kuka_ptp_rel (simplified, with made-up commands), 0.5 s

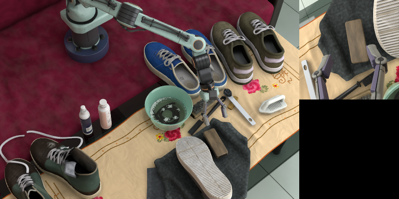R joints 0 66 45 58 50 10 167, 601 112 130, 57 -9 -82, -20 -98 -3, 54. Camera 1095 -542 1412, -44 34 -83, 61 79 0

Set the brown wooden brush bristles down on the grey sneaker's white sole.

PTP_REL {A1 0.09, A2 0.69, A3 0.55, A4 -0.39, A5 0.18, A6 -0.59, A7 -0.46}
